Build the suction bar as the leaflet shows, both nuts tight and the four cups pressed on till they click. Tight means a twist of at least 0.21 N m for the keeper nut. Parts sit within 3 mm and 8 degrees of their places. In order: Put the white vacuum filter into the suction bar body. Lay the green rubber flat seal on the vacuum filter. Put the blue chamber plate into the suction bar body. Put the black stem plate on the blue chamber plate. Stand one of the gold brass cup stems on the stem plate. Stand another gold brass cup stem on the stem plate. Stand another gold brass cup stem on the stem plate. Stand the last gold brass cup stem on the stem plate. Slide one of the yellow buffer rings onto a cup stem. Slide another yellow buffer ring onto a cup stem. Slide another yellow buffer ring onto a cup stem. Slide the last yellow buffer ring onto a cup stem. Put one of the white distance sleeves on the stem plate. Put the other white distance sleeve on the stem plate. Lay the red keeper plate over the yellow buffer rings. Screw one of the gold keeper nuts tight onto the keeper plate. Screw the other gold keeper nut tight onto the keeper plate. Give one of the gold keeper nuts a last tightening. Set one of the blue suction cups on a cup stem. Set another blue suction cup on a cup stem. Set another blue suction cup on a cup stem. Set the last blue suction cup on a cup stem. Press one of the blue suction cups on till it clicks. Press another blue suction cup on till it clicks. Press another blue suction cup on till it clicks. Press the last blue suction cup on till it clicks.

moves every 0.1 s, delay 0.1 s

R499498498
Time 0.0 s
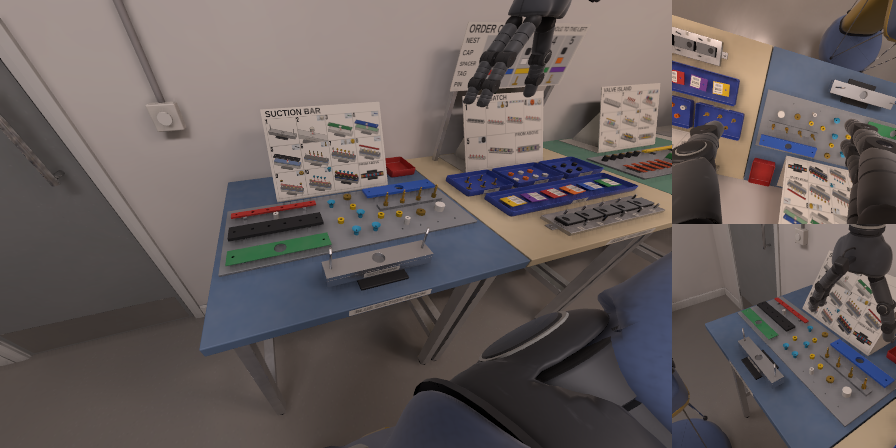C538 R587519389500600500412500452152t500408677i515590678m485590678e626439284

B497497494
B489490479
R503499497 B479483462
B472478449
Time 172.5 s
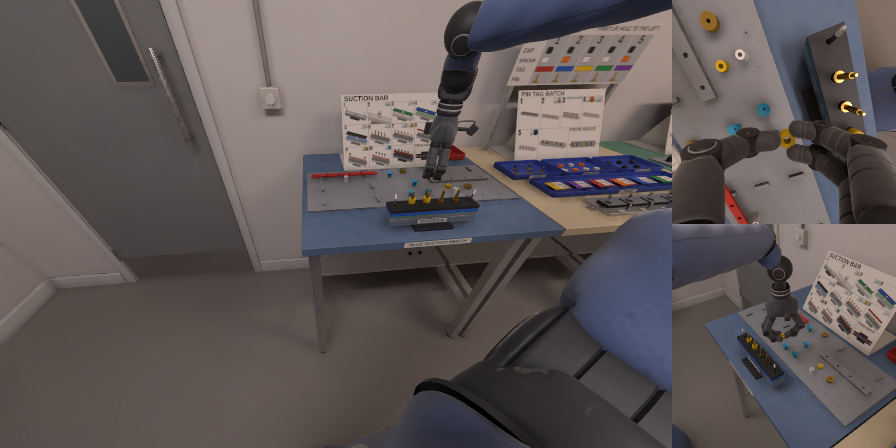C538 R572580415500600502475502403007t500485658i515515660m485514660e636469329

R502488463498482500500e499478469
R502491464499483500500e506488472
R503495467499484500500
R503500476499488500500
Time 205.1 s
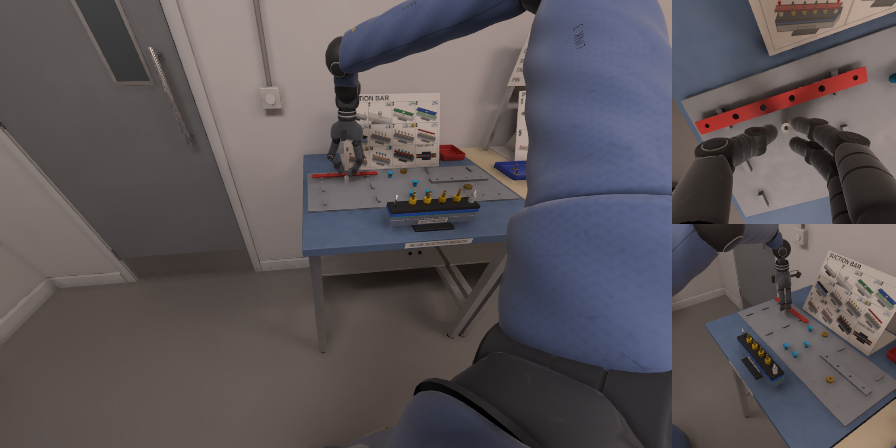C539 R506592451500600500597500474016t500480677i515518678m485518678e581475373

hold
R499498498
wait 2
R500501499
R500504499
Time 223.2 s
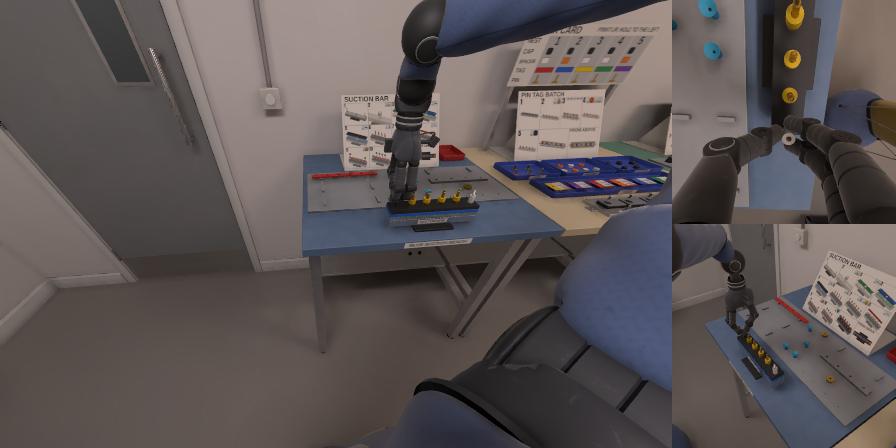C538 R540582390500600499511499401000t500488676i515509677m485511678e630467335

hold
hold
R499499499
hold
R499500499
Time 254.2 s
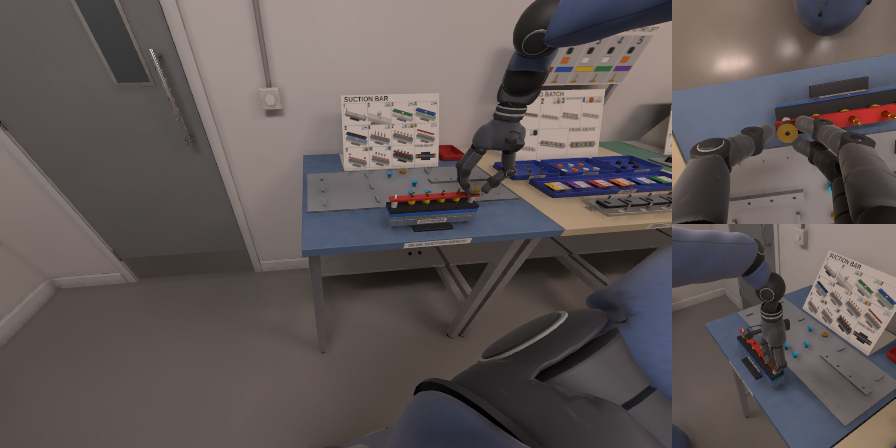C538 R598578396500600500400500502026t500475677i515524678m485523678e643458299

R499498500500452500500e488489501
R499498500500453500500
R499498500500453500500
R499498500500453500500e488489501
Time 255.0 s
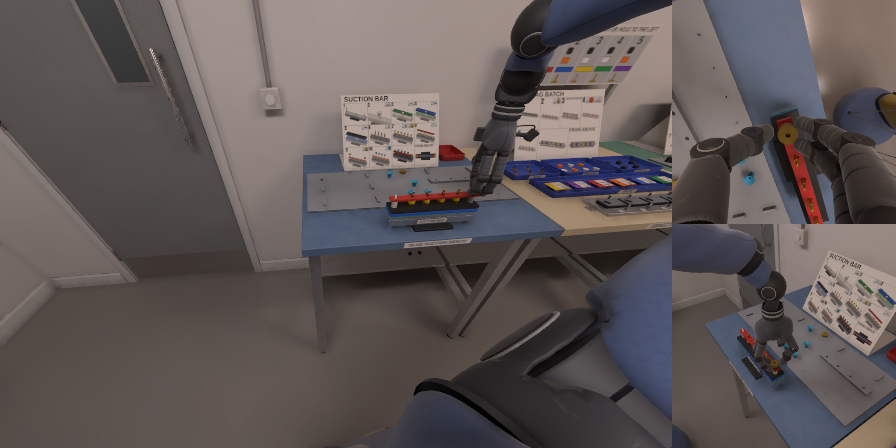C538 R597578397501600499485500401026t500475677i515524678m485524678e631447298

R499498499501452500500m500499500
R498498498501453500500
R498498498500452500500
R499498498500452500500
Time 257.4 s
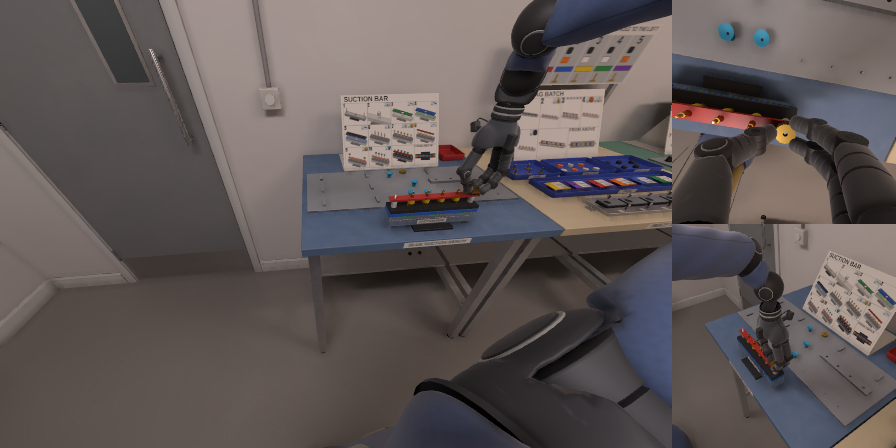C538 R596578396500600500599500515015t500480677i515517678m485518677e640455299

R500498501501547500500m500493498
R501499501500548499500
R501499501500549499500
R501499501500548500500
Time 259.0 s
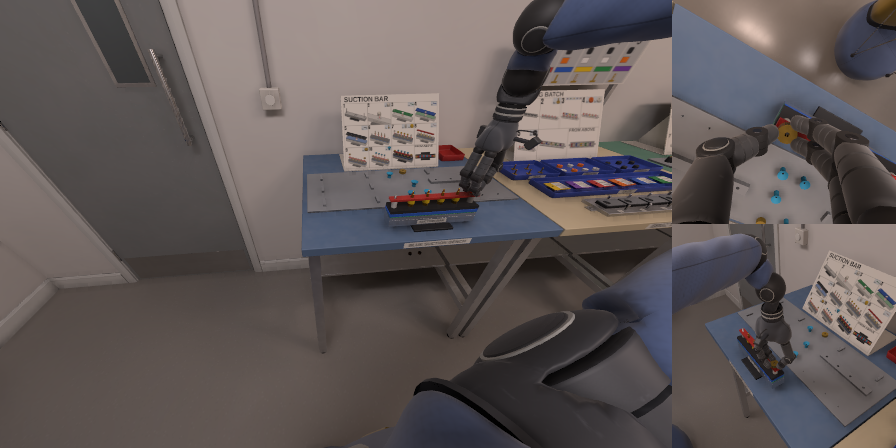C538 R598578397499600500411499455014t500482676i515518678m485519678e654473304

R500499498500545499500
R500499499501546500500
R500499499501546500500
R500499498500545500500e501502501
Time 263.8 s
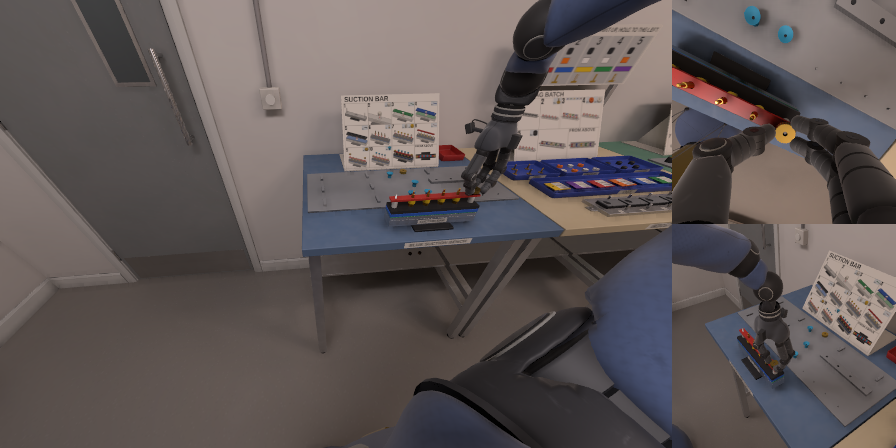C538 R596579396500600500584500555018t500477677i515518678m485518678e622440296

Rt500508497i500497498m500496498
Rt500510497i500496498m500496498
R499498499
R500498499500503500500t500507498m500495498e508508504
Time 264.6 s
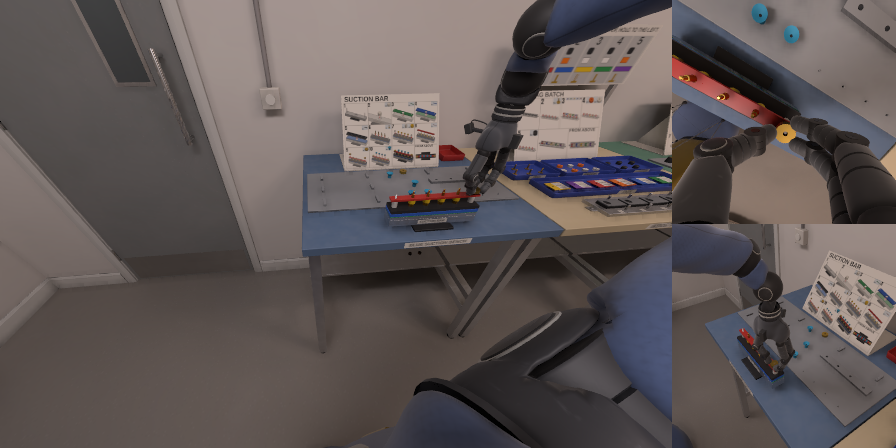C538 R596579396500600500586500551016t500479676i515517678m485517678e634449297

R499498501500538500500t500510496i500494498m500494498
R499498501500543499500
R499498501500547499500
R500498501500548500500t500509497m500493498
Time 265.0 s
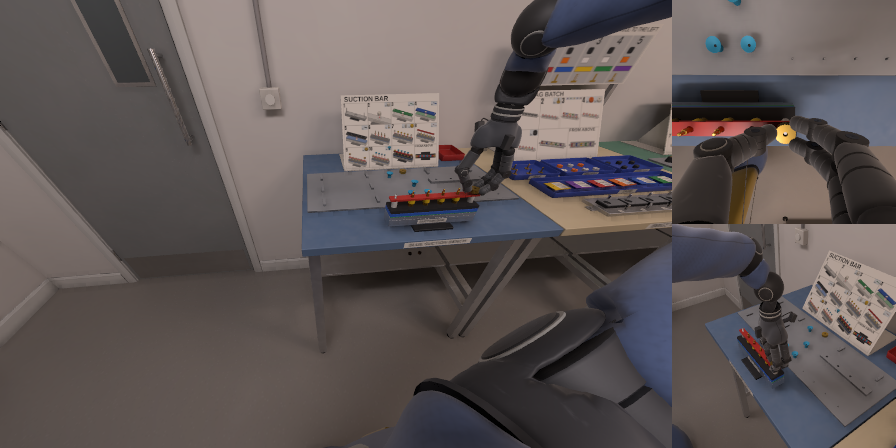C538 R596578396500600500600500497015t500480676i515517677m485517677e641456299

R501498501501548500500
R501498501501549500500
R500499501500547500500
R501499501500546500500e506509506
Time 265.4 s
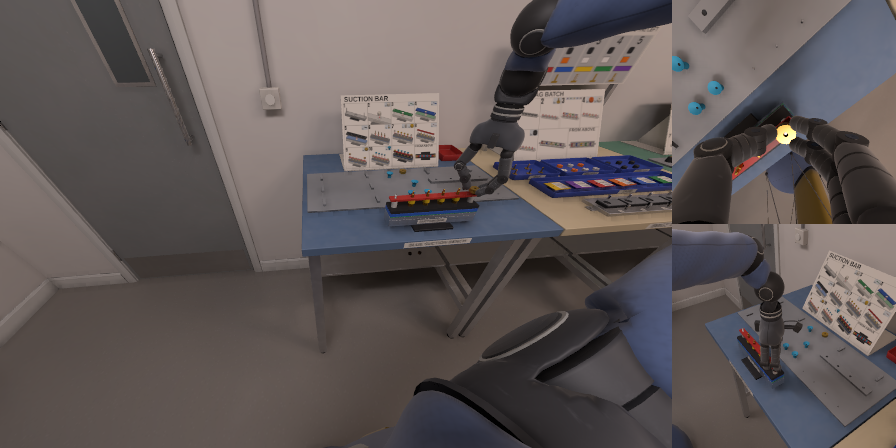C538 R596578397500600500573500432015t500480676i515517678m485518678e646462301

R501498501500545499500e501502503
R501498500500546499500
R501499500500548500500
R502499500501548500500
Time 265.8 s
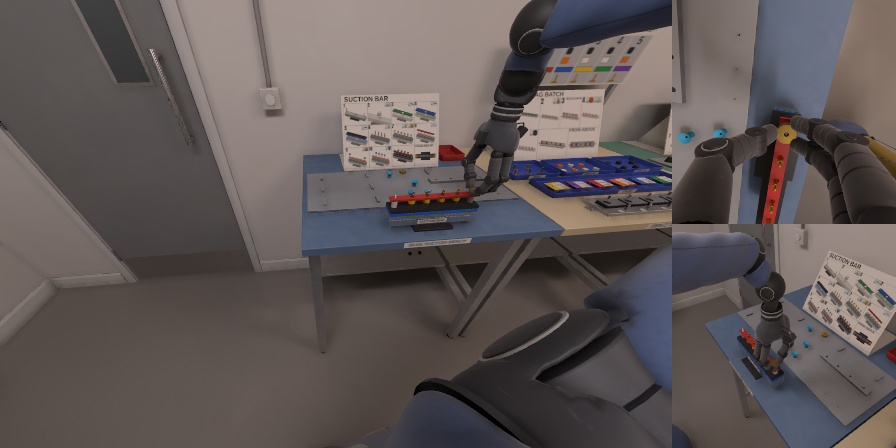C538 R597578397500600500514500401015t500481676i515517678m485519678e648465302

R502498499501548499500
R501499499500548499500i500492497m500490496e507510504
R501499499500549499500
R501498499500549499500
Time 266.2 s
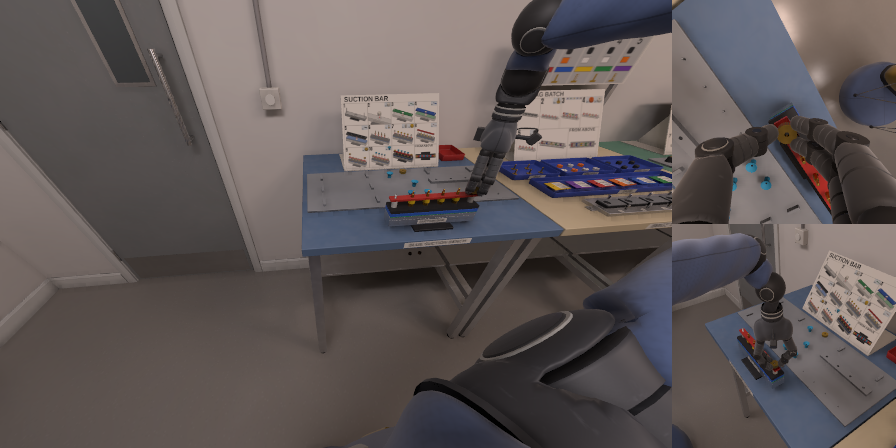C538 R597579397500600500446500416015t500481676i515518678m485519678e652470303

R501498499501548500500
R501498498501546500500e500499498
R501498498500545500500e493490497
R500498498500546499500
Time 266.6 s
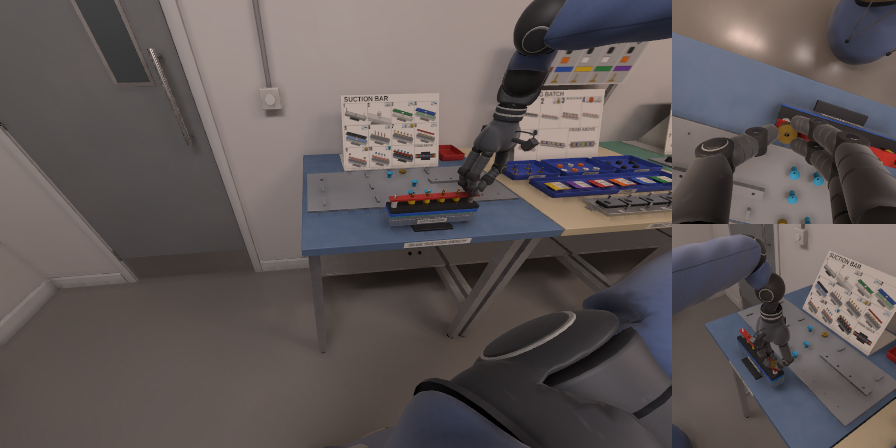C538 R597579396499600500404499472015t500481676i515518678m485519678e654473303

R500499498500547499500
R500499499501546500500
R500498499501545500500e501501500
R499498499500546500500
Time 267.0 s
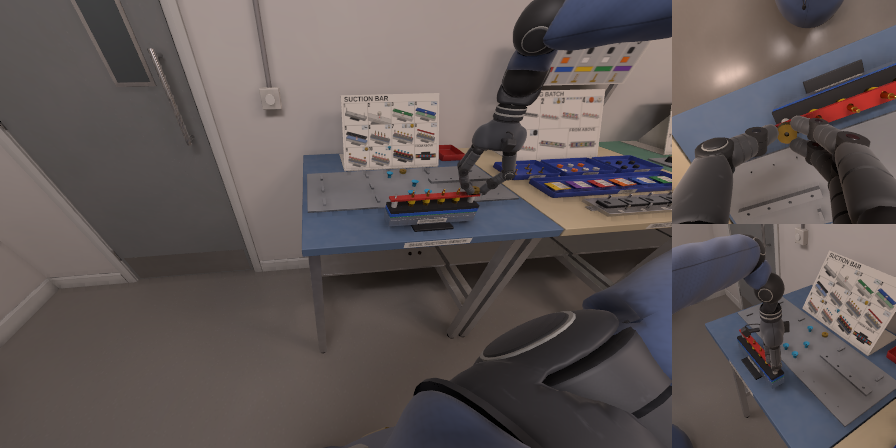C538 R598579396500600500408500539015t500481676i515518678m485519677e655474303

R499498499500547499500e502503503
R500498499500547500500e494492498
R499498499501546500500e493490497
R499498498501546499500m500493498
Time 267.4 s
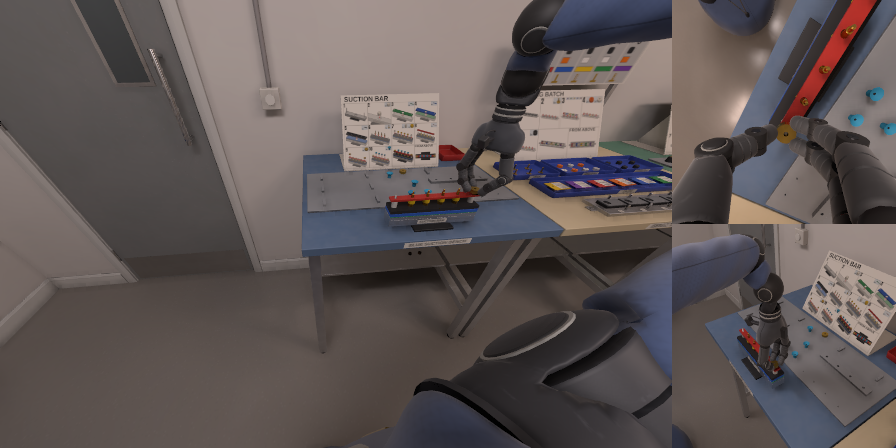C538 R597579396500600500453500589014t500480676i515517677m485517677e654472303

R499498499500547500500t500508497
R499498499500542500500t500504499i500497499m500496499e501501501
R499498499500533500500t500499500i500501500m500500499e492488497
R499498498500514500500t500499500i500502500m500502500
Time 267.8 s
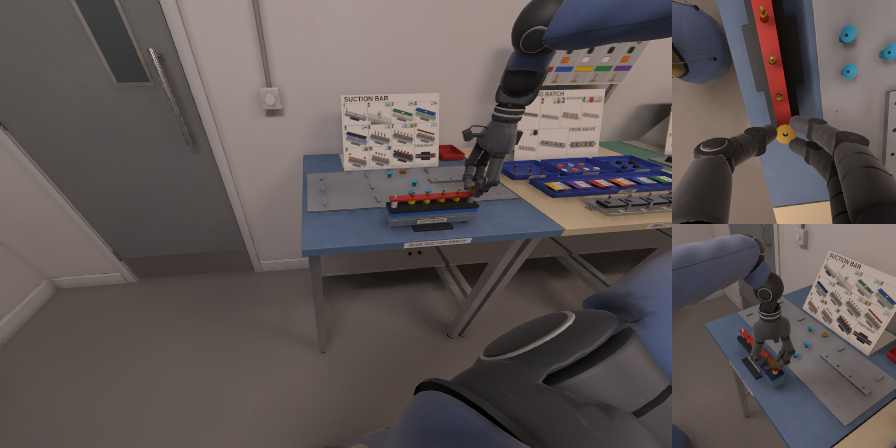C538 R596579395500600500524500597015t500479677i515517677m485517677e652470303

R500498499501491500500t500498500i500503500m500503500
R502498499501472500500t500497500i500503500m500503500e496493497
R501498498500460500500
R500498498500454500500m500501500
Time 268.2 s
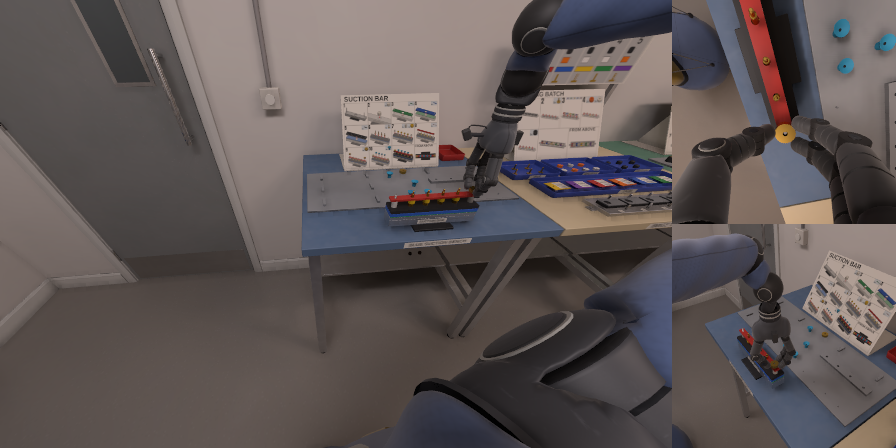C538 R597579396500600500513500599021t500477677i515520678m485521677e651468302

R501499499500452500500
R502498499500453500500
R501498499500455500500e499499500
R501498499500456500500
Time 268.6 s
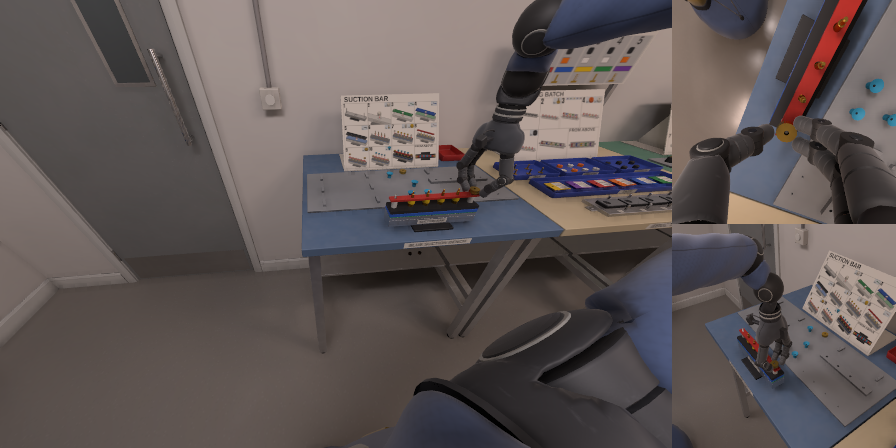C538 R597579396500600500446500584024t500476677i515522678m485522678e648464300

R501498500500454500500
R500498500500453500500
R500498500500452500500e490489499
R500498500500453500500i500498499
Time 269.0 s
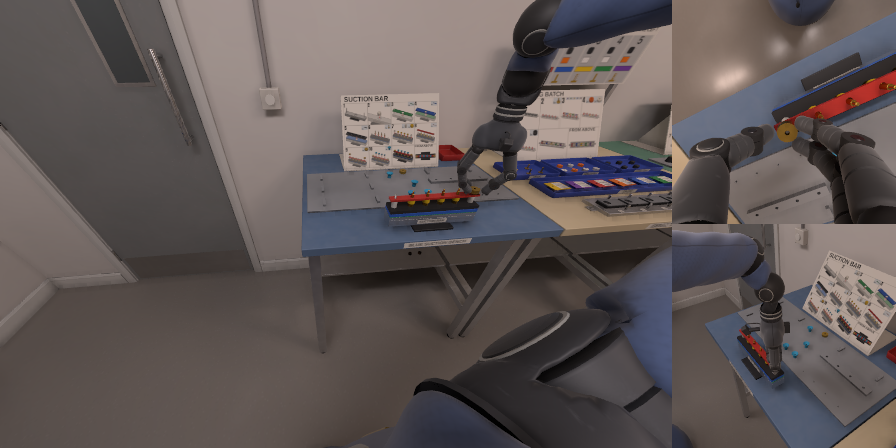C538 R598579396500600500404500530024t500476677i515523678m485522678e645461300

R500498500500453500500
R500499500500453500500e489490500
R500499500500453500500
R499498500500452500500i500498500
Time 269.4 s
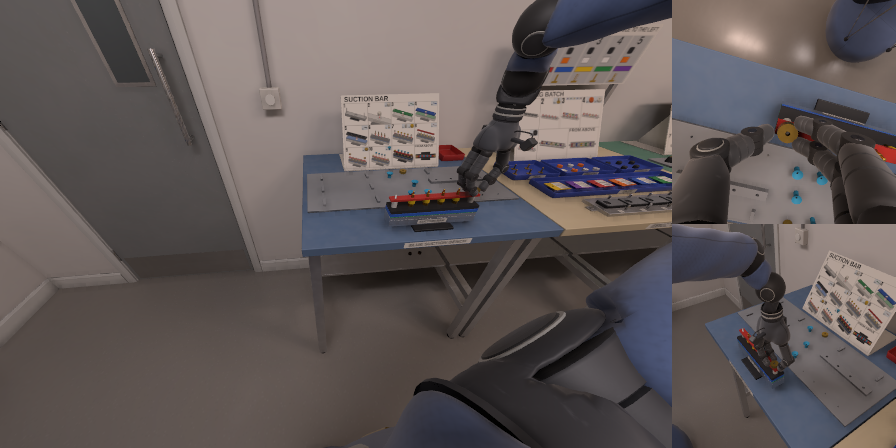C538 R598579397500600500413500452024t500476677i515522678m485522678e638454299

R499498500500452501500e488489500
R499498499500453501500i500497499m500499499
R499498499501452500500
R499498499501452500500
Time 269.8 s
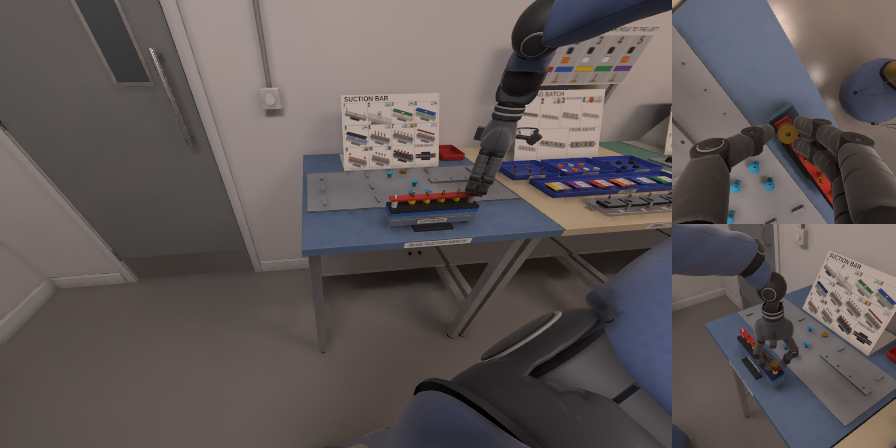C538 R597579397500600499458499409024t500476677i515522678m485522678e634450299

R499498499500453500500
R498498499500452500500i500499500m500498500e485488502
R498498499500452500500i500501501
R499498498500453500500
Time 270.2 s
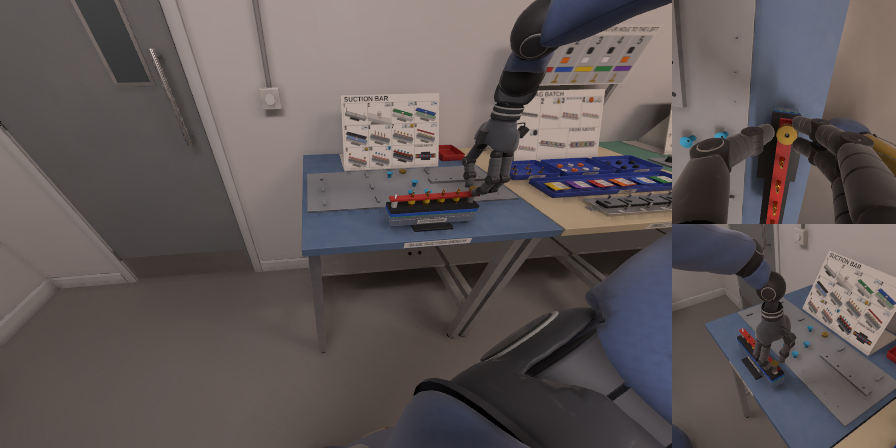C538 R597579397500600500528500404023t500476677i515520677m485522677e627444298

R499498498500453501500
R499498498501452501500e485491499
R499498498501452500500m500498500e489493500
R498498497500452500500e497499501
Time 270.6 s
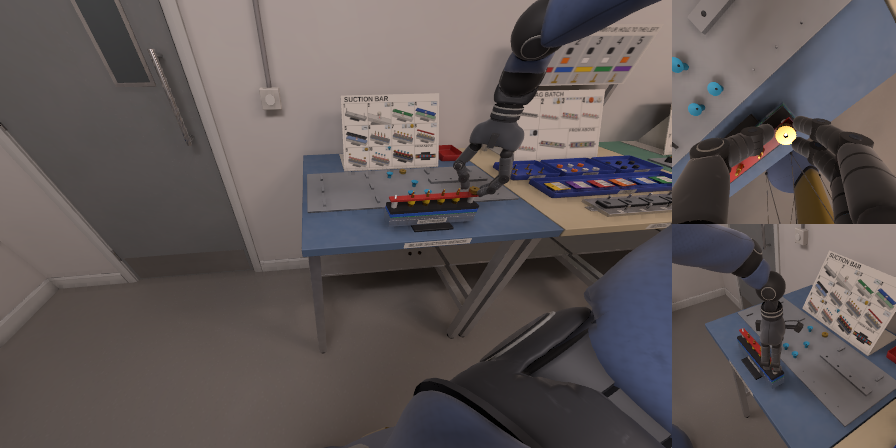C538 R596579397500600500584500446023t500476677i515521678m485522677e620439297

R499498497500453500500e502502502
R500499497500453500500t500505500i500496500m500501500e503503502
R500498497500452500500e503502502
R499499497500456500500t500501500i500496500e508506502
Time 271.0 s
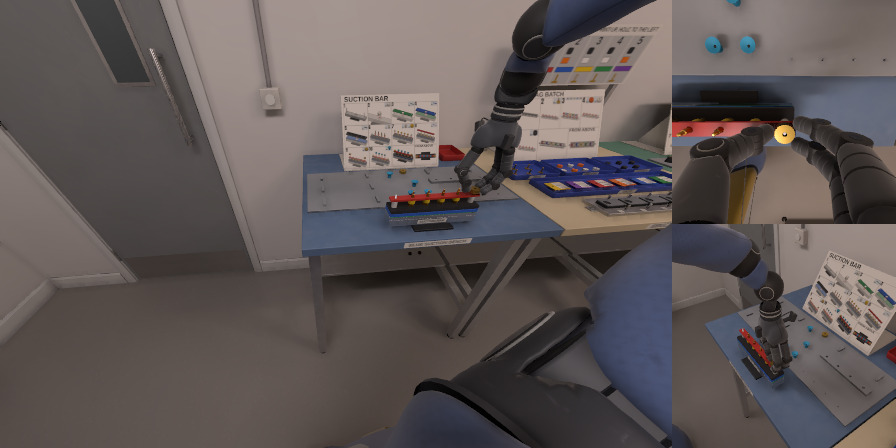C538 R596579396500600500597500524020t500477677i515519678m485521678e619438296

R500498498500465500500t500499499i500496500e519513503
R500499498500477500500t500503499i500499500m500499500e522516504
R500499498500489500500t500508498i500496498m500497499
Rt500512496i500494497m500494498
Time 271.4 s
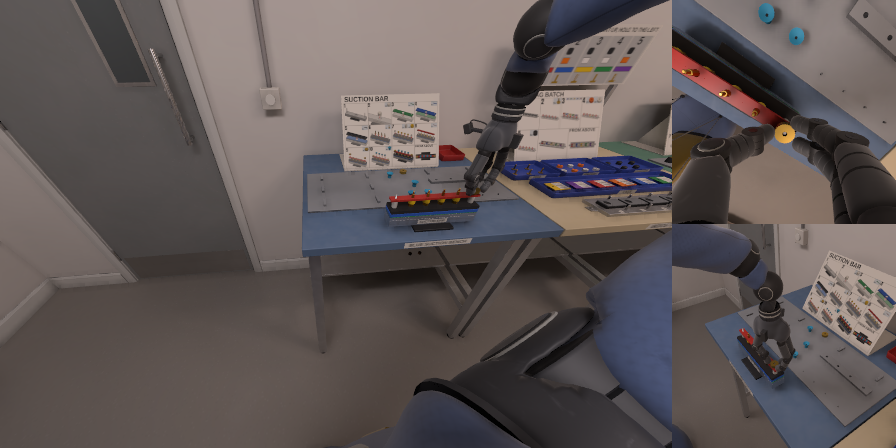C538 R596579396500600501577500563021t500477677i515518678m485522678e625442296

Rt500512496i500493497m500494498
Ri500492497
R500498499500506500500t500510497e510510504
R500498499500516500500e528523506
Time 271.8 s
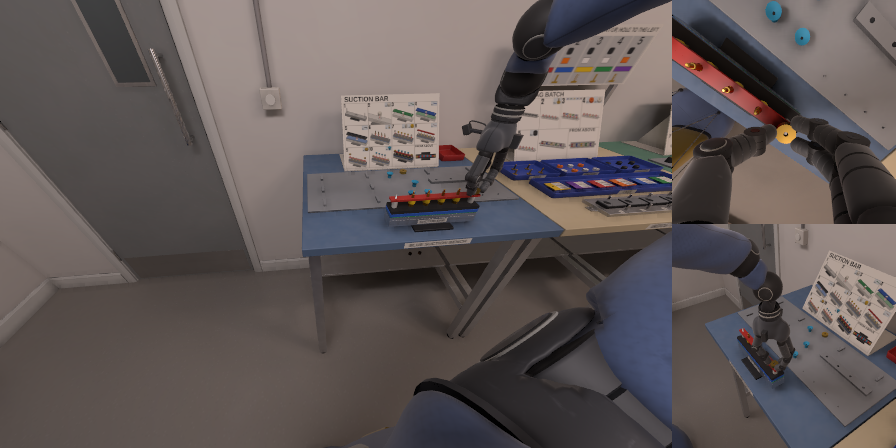C538 R596579396500600500575500566017t500479676i515518678m485520677e626442296

R500499500500525500500t500508497i500493498m500496499e540535509
R500499500500531500500t500507497i500494498m500497499e532530510
R500498500500535500500t500509497i500494498m500496499
R499498500500540499500t500511496i500494498
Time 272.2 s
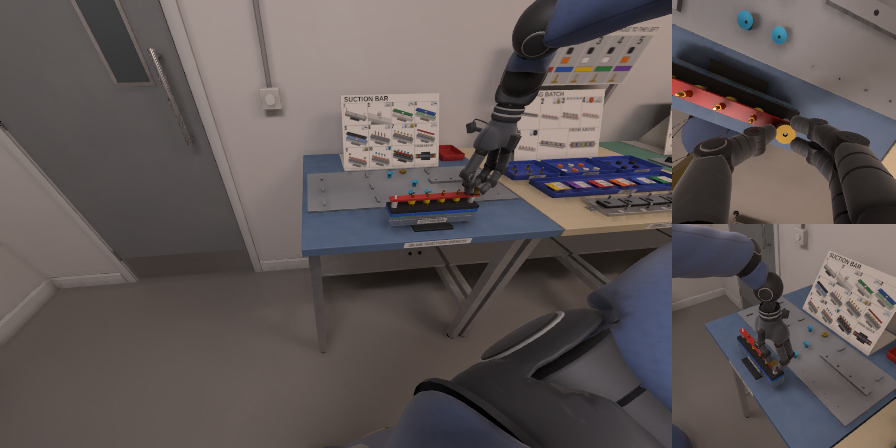C538 R596579396499600500593500537018t500478677i515517678m485519677e638453298

R499499500500545499500m500496499
R500499501500547500500i500493498
R501498501500547500500
R501499500500548500500m500495498
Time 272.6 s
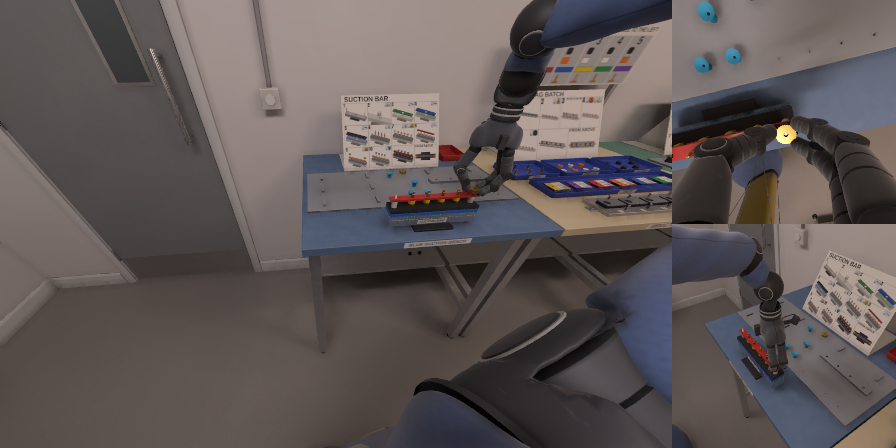C538 R596579397500600500596500474017t500479676i515518678m485520677e643459300

R501499500500548500500
R501498500500546500500
R500498500500544499500e503505504
R500499499500545499500t500508498m500492498e500502503
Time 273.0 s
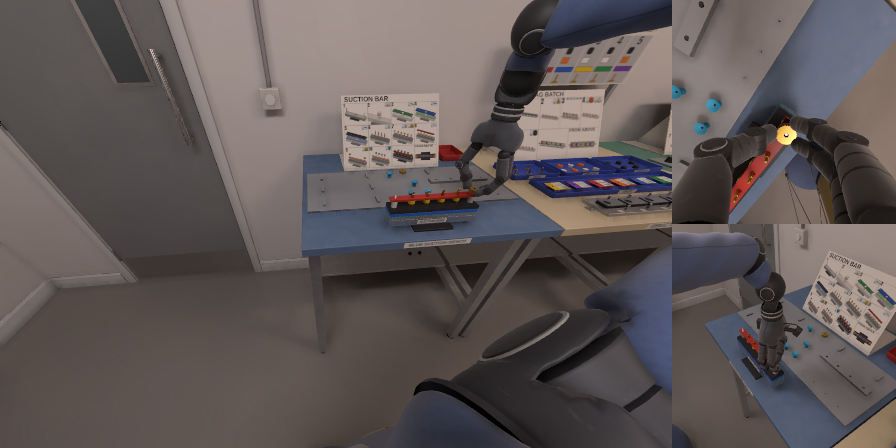C538 R597579397499600500556500417016t500480676i515517678m485521677e648464302

R500499499500546499500
R500499499500547500500
R500499499501548500500
R500499499501548500500i500493497m500490497
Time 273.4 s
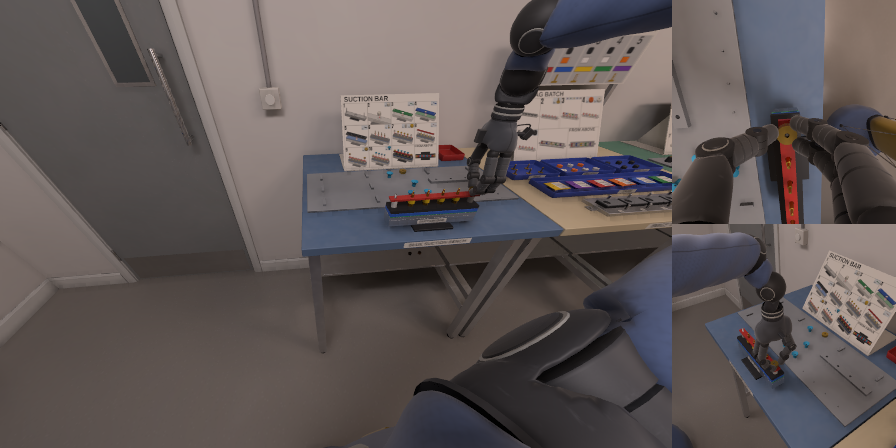C538 R597578397500600500490500401016t500481676i515517678m485522678e649466302

R500499499500547500500
R499499499500547500500
R499499499500548500500e507511504
R499499499500547500500
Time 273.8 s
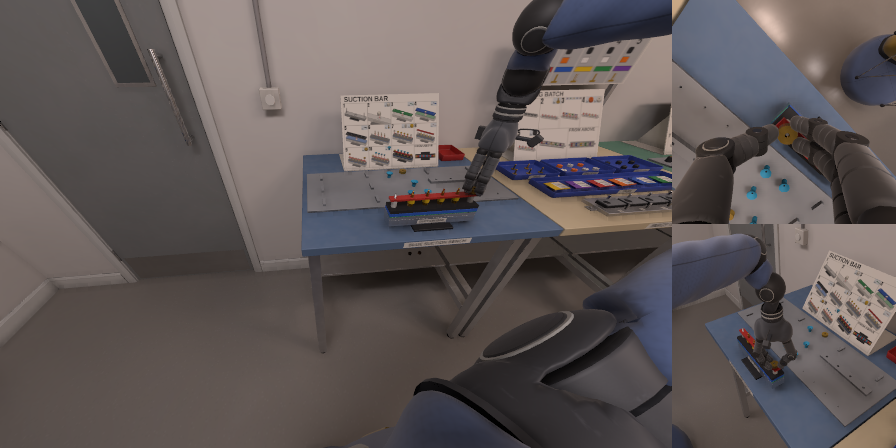C538 R598578397500600500427500432016t500482676i515517678m485522678e653472303

R499499500500545499500e495493500
R499499500500544499500e493490498
R499498500501546500500
R500499500501547500500
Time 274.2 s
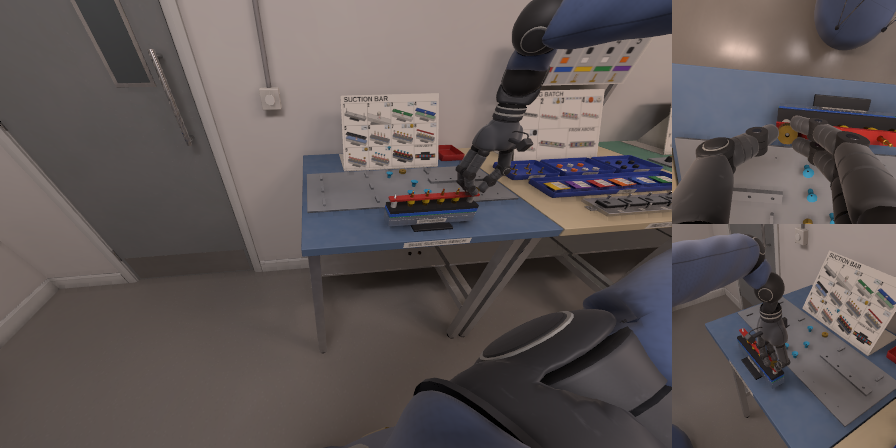C538 R598578396501600500400501494016t500481676i515517678m485522678e653471303

R500499500500545500500e506508504
R499499501500544500500e500500502
R499499501501545500500
R500499500501547500500e501502500
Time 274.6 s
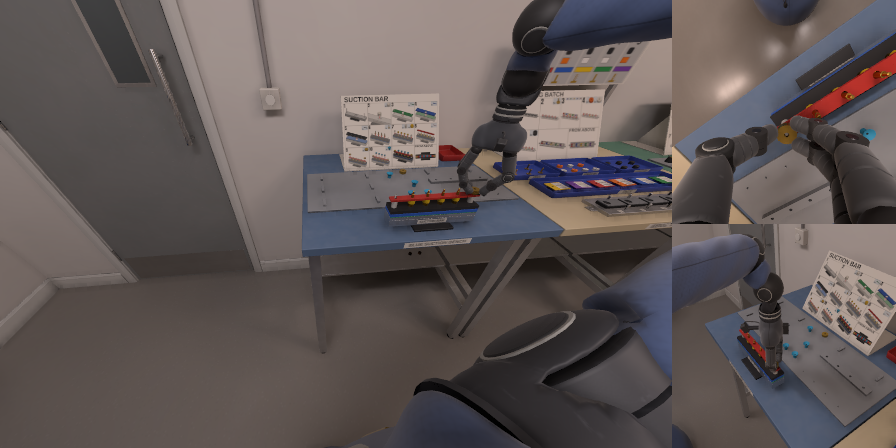C538 R597579395500600500419500558016t500480677i515517677m485521677e654473303

R500499500500546500500e494490498
R500498500500545500500
R500498500501546500500e503506501
R501499500501545500500t500507498i500495499m500493498
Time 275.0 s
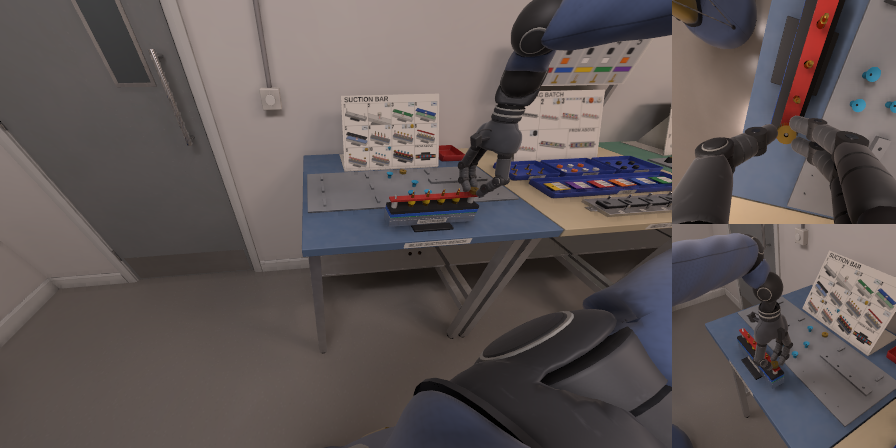C538 R597579395500600499483500599016t500480677i515516677m485521677e654472303

R501498499501539499500t500503499i500499499m500498499e496495499
R501498499500529499500t500499500i500501500m500501500e492487497
R501498499500508500500t500499500i500503500m500503500
R502499498500485500500t500497500i500503500m500503500e498496497
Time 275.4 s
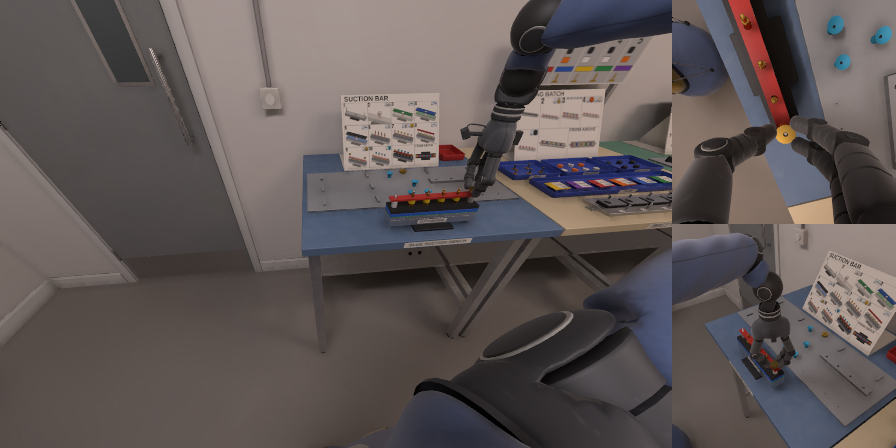C538 R596578396500600500531500595018t500479677i515517678m485521677e652470303

R502499498501467500500m500503500
R501498498500457500500m500499500e494490496
R501498498500453500500
R500498499500452500500i500499499
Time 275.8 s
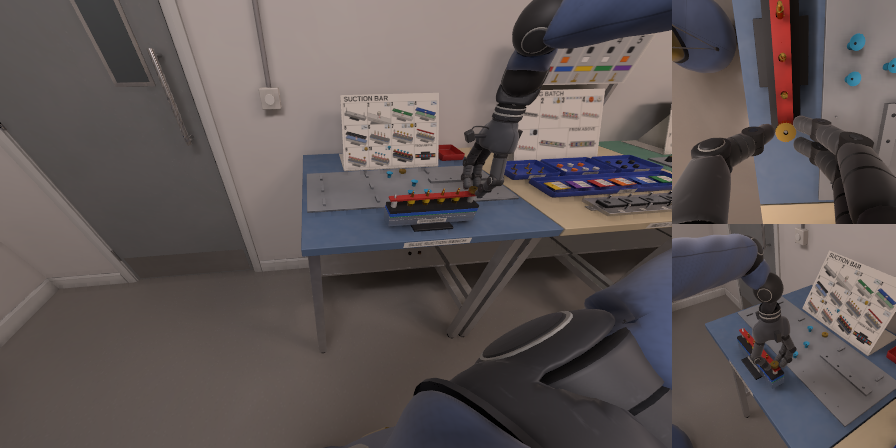C538 R597578395500600500482500598024t500476677i515522678m485523677e649465301

R501499499500454500500e499498500
R501499500500456500500
R501498500500456500500
R501498499500454500500i500498499
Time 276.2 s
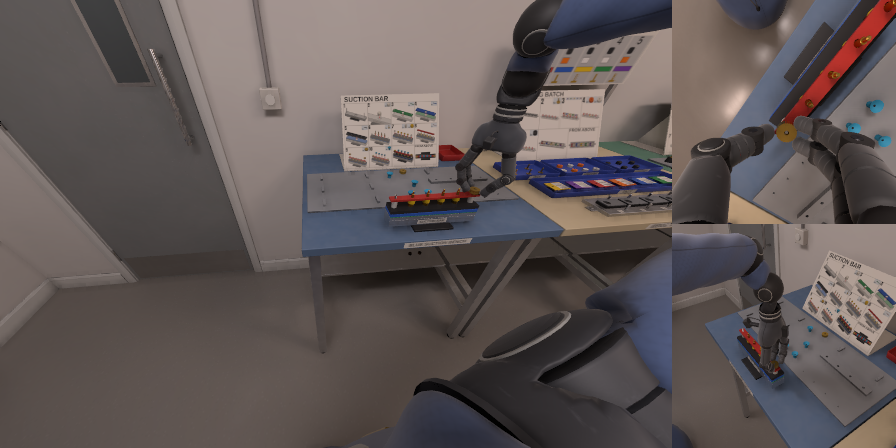C538 R597579396500600500429500570024t500476677i515522678m485522677e648464300

R500498499500453500500i500497499
R500498500500452500500
R500498501500452500500e489489500
R500498500500452500500
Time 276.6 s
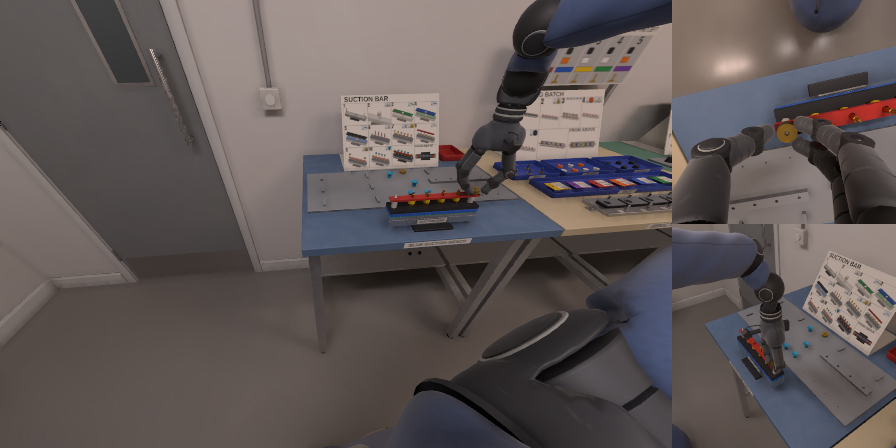C538 R598579396500600500400500507024t500476677i515522677m485522677e644459299

R500498500500452500500i500497500
R500498500500452500500i500497500e489490500
R500498500500453500500
R499498500500453500500i500496499e488489500
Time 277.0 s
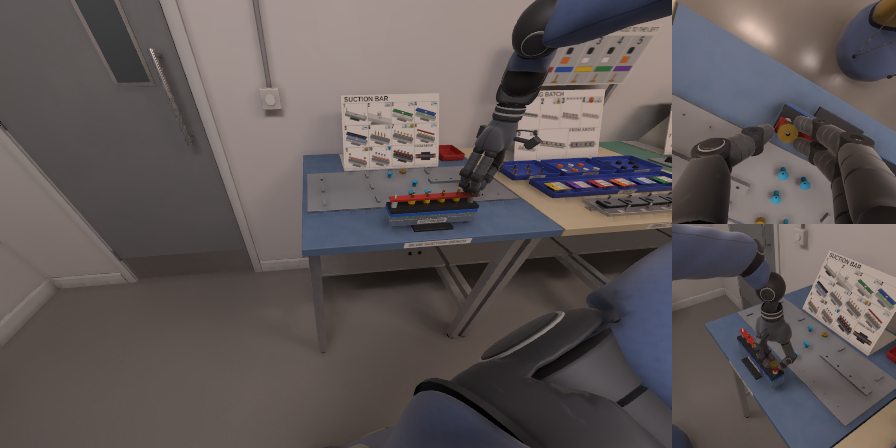C538 R598579397500600500421500439024t500476677i515522678m485523678e638453299

R499498500500452501500
R499498499500452501500m500498500
R499499499501452500500e486489500
R498499499501453500500
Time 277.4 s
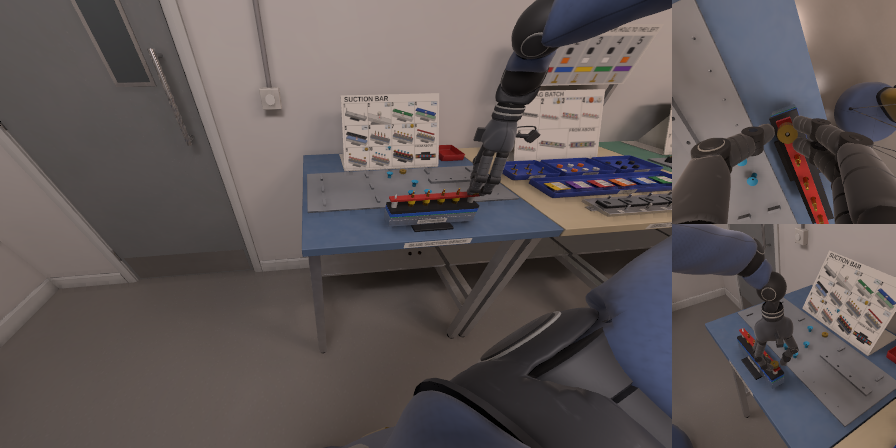C538 R597579397500600500489500401023t500476677i515519677m485523678e630447298

R498498499500452500500i500501500m500498499
R498498499500452500500
R499498499500452500500m500497499
R498498498500453501500e485490500
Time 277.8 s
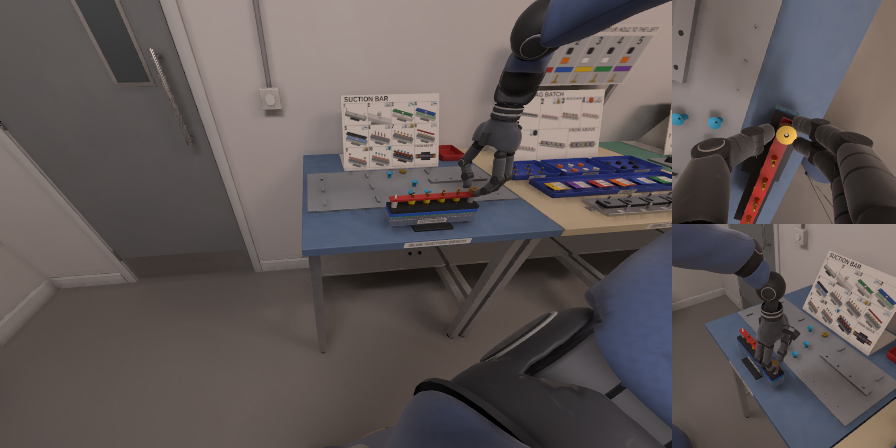C538 R597579397500600500550499413023t500476677i515520677m485522677e625443298

R498498497500453501500i500501500
R499498497501452500500e492495500
R499498498501452500500e500500501
R500498497500452500500t500503500i500500501m500501501e504502502
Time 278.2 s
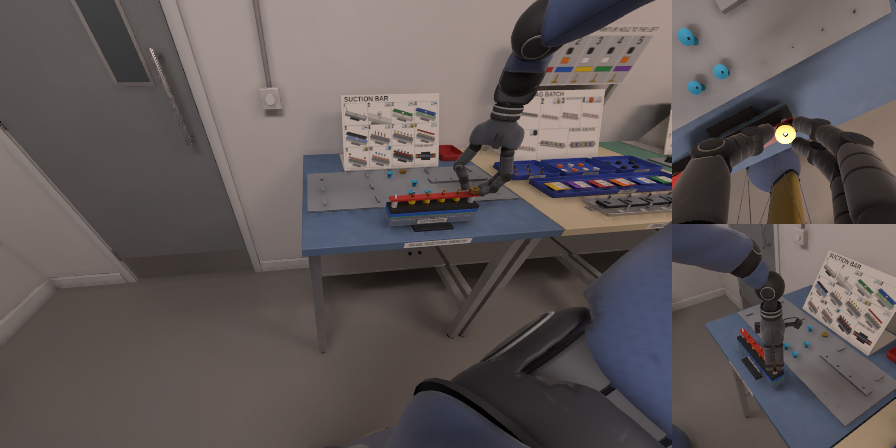C538 R596578397500600500595500468022t500476677i515520677m485521677e619438297

R500499497500453500500t500506500i500497501m500502501e504503502
R499499497500453500500t500506500e503503502
R500498497500459500500t500501499i500495500e510508502
R501498498500468500500i500498500e522515503
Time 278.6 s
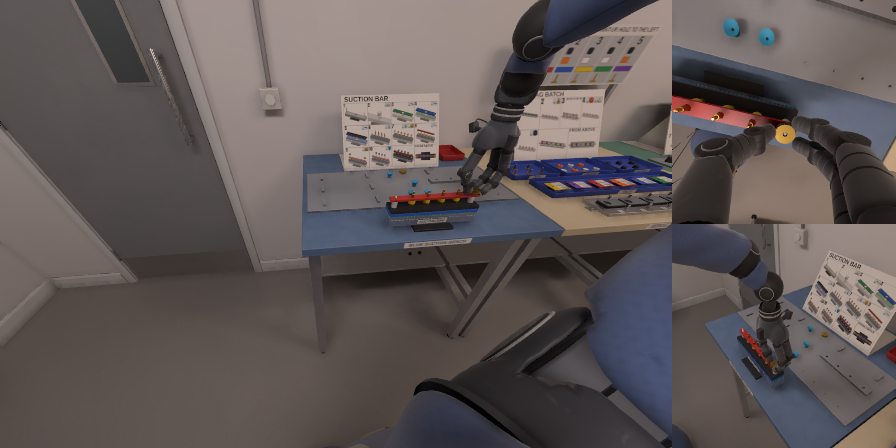C538 R596579396500600500592500538020t500479678i515519678m485522678e619438296

R501499498500480500500t500506498i500497499m500497500e520515504
R500499498t500512497i500495498m500494499
Rt500515495i500493497m500492497
hold
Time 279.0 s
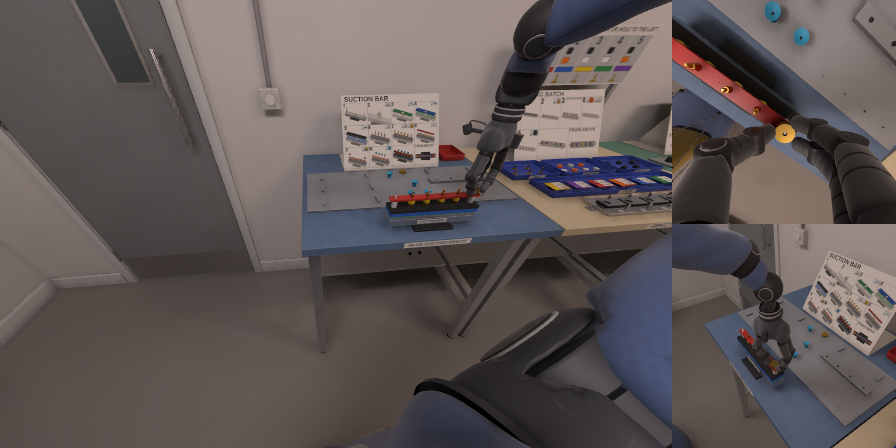C538 R596579396500600500576500565018t500478677i515518678m485520678e626443296

Ri500492497
R500498499500508500500t500518493i500487495m500490496e515512505
R500498500500519500500t500520492i500486495m500488496e532527507
R500499500500529500500i500485494e539535509
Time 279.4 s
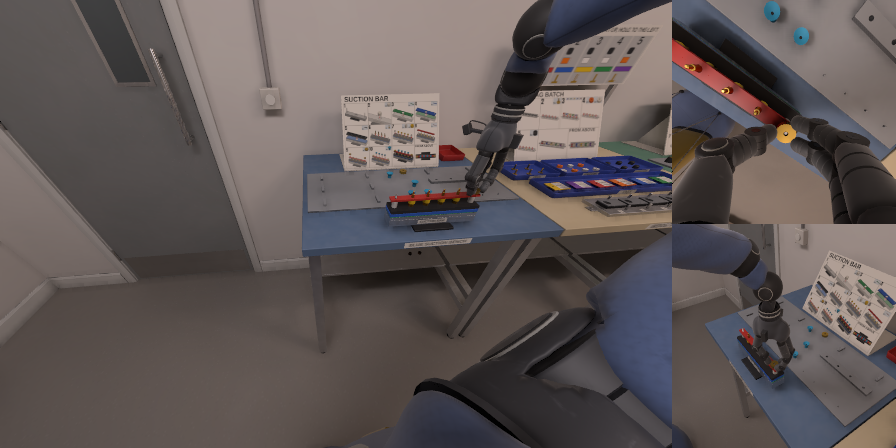C538 R596579396500600500578500562017t500480677i515518678m485520677e628444297

R500499500500534500500i500487495
R500498500500537499500
R500498500500542499500
R500499500500548499500
